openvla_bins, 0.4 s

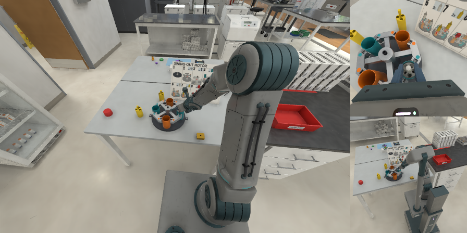R 37 -59 797, -33 7 94, 86 -40 33, 28. Base. Head 6 50. Camera 689, 0 -64 -76

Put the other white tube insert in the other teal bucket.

129 123 122 128 128 128 64 128 128 128 128 128
